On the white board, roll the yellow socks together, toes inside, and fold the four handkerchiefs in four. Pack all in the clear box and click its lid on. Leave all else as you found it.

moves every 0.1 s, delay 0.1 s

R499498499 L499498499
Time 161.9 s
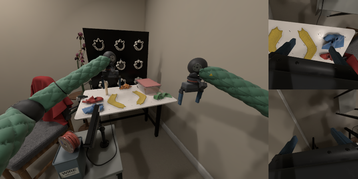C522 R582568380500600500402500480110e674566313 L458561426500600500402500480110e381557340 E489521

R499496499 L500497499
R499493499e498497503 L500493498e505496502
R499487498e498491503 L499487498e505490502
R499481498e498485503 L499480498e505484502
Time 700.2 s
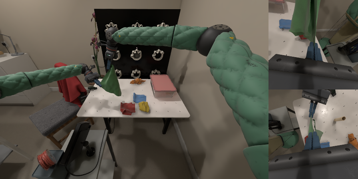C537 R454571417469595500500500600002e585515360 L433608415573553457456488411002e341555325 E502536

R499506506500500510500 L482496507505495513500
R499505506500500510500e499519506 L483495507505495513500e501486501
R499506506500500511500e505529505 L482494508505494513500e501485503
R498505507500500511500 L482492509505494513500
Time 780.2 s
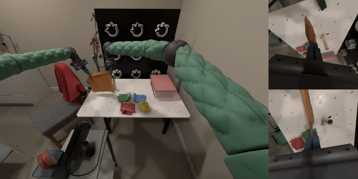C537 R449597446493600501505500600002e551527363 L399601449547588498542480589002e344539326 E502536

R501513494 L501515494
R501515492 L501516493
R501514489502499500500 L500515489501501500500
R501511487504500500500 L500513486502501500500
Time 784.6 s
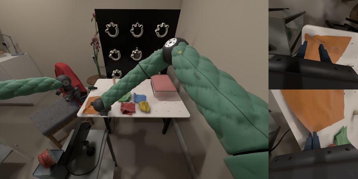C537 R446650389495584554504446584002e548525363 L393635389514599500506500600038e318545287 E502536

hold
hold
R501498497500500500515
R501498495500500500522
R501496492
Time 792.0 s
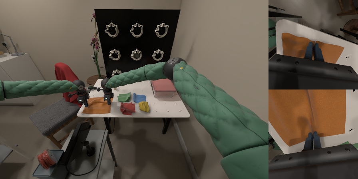C537 R444654411495600500502500600004e555547367 L395654405501600500490500599008e329548309 E502536

hold
R501501498500499501495 L500502498500500500497
hold
R501501499500500500500 L501502498500500500497
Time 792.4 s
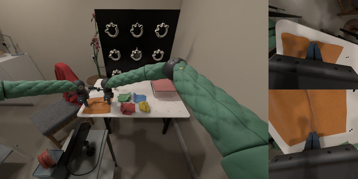C537 R444654411495600500501500600002e555547366 L395654405501600500490500599002e329548309 E502536

hold
R501500499
R501499499 L500501498500500500504
L501500498
hold
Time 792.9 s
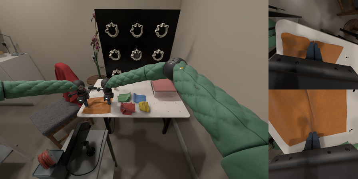C537 R444654411495600500501500600002e555547366 L395654404501600500490500599002e329548308 E502536

hold
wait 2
R501494498500498500500 L500495499
R501488499500496500500e494506500 L500489499e503497505
R502478499500495500500e499496500 L499479501500501500500e503493503
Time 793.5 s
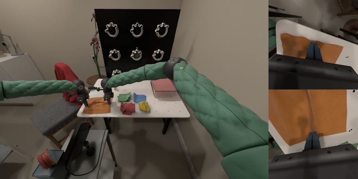C537 R445652410495600500499500600002e556546366 L395653404501600500490500599002e329547308 E502536

R504473499500495501500 L499472502
R504468500500495501500 L499468503500501500500
R504469501500496500500 L499468504
R503468502 L500468507500502500500
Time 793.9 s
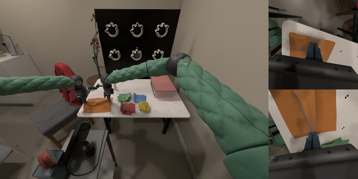C537 R446641411495600499492500600002e559540366 L395641406501600501491500600002e327543306 E502536

R503469504500501500500 L500469509
R503468508500502500500 L501469512500503501500
R504469511500502500500 L502468514500503501500e510491514
R504473513500502500500 L503472516500503500500e511490515
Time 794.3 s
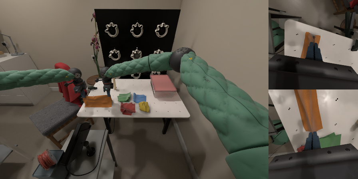C537 R447629414495600500494500600002e561534365 L395629411500600500495500600002e329540307 E502536

R504478514500503500500 L502477519500502500500
R504485517500503500500 L503485523500503500500
R504490522500504500500 L504490530500504500500
R505493526500504500500 L505493535500504500500
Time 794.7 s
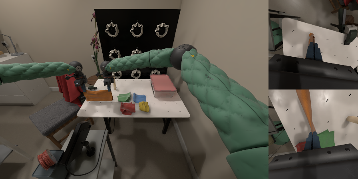C537 R448622422495600499498501600002e560532365 L395623421501600500499500600002e333537314 E502536

R504494528501504500500 L505494537501504501500
R504495523501504500500e482510500 L504495531501504501500
R503496515501504500500 L503496521501504500500e519501522
R502496507 L502496510e513502515
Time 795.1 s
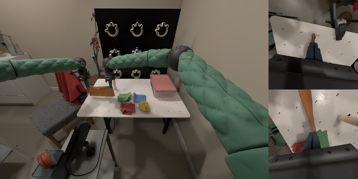C537 R449621431495600500504500600002e556533364 L396621433501600500504500600002e340536322 E502536

hold
hold
hold
hold
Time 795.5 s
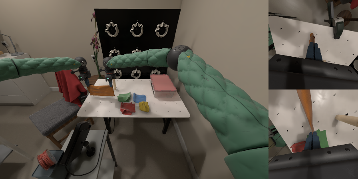C537 R449620432495600501505500600002e556533365 L397621435501600500505500600002e341536323 E502536

hold
hold
hold
hold
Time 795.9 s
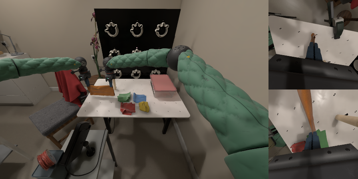C537 R449620432495600500505500600002e556533365 L397621434501600500505500600002e341536323 E502536

hold
hold
hold
hold
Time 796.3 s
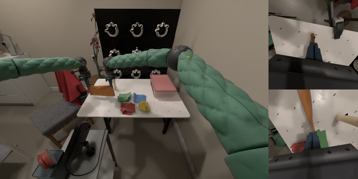C537 R449620432495600500505500600002e556533365 L397621434501600500505500600002e341536323 E502536

hold
hold
hold
hold
R502502499 L501501498501500500500
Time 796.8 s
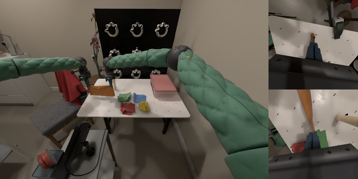C537 R449620432495600500505500600002e556533365 L397621434501600500505500600002e341536323 E502536

R502506498502500500500 L500505498502500500500
R502510497 L500510497502500500500
R501511495503500500500 L500512495503500500500
R501512491504500500500 L500512491504500500500
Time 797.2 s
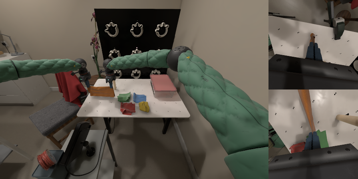C537 R449625431495600503505497600002e557534365 L396625434501600503505497600002e340538321 E502536

R501511486505500500500 L500511486505500500500
R501510481505500500500 L500510481505500500500
R500510478505500500500 L500510478505500500500
R499511477505500500500 L499511477505500499500
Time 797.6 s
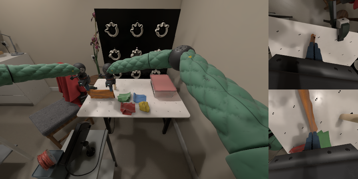C537 R449630425495599510505490599002e560532365 L396630427501599510505490599002e334540315 E502536

R499513478506500500500 L500513478506500499500
R500514479506500500500 L499514479506500500500e491507488
R500515479506500499500 L500515479506500500500
R500516478506500500500 L500516478506500500500
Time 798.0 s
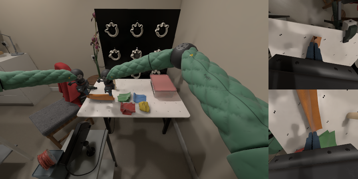C537 R449636416496598518505482598002e560530365 L396636419501598518505482598002e329542308 E502536

R499516478506500500500e489501500 L500516478506500499500
R500517479506500500500 L500516479506500499500
R499516480506500499500 L499517480506500500500
R500518480506500500500 L500519480506500500500
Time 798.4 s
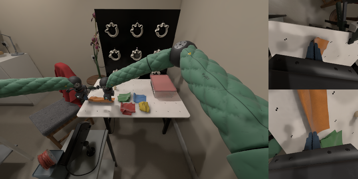C537 R448645407496596527504473596002e558528364 L395645410502596528505472596002e324546300 E502536

R501519482505500500500 L500518482505500500500
R501516486505500500500 L500516485505500500500
R500513489505500500500 L501512489505500500500
R500506493 L500506493
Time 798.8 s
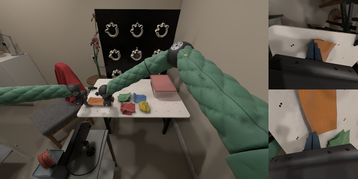C537 R448652402496594534504466594002e555529365 L395652405502594534505466594002e321550295 E502536

hold
hold
hold
hold
R501498495500500500516 L501497495500500500516
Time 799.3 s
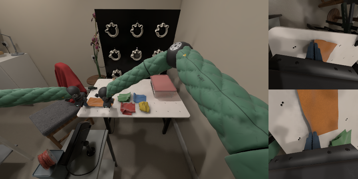C537 R448652402496594534505466594002e555529364 L395652405502594534505466594002e321550295 E502536

R500497490501500500534 L501496491500500500534
R500495488 L500495488
R500491488 L500492488e499498497
R501483491 L500484491e499496497
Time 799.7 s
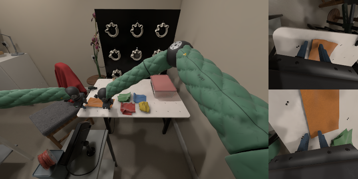C537 R448651398496594535504465594036e555527364 L395651401502594534504466594036e320550291 E502536

R501475496 L501475495e499494497
R501473498e500489497 L501472497e498495498
R501475498 L501474498e499495498
R500482499 L500483499
